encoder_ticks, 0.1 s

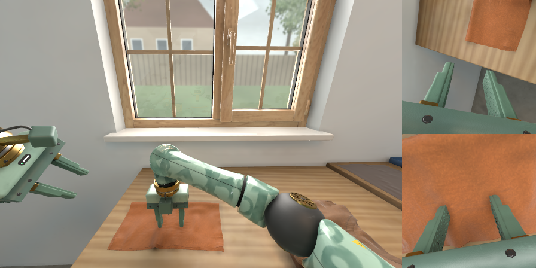R joints 108 -10 -76 60 122 -125 -69, 591 92 798, 0 0 -100, 3 -100 0, 54. L joints 129 73 -71 126 -118 103 -70, 533 283 983, 55 -20 -81, -83 0 -56, 40. Torso joints 103. Base. Head 0 17. Camera 280 0 1175, 95 0 -30, 0 -100 0
3273,1937,1187,2731,3440,621,1260,54,3513,2881,1245,3482,703,3225,1248,40,103,0,0,2048,2049,2245

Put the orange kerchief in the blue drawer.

3267,1937,1186,2733,3433,625,1258,54,3513,2881,1245,3482,703,3225,1248,40,103,0,0,2048,2048,2246
